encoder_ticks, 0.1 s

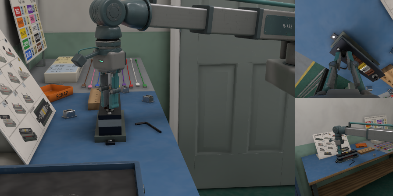R joints -28 95 173 173 0 -95 165, 758 378 947, 0 0 -100, 68 -73 0, 17. Torso joints 609. Base. Camera 743 1370 1217, -8 -96 -25, -100 8 0
1729,3133,173,173,2050,962,3926,17,609,0,0,2048

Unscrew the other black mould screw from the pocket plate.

1729,3133,173,173,2049,961,3923,0,609,0,0,2048
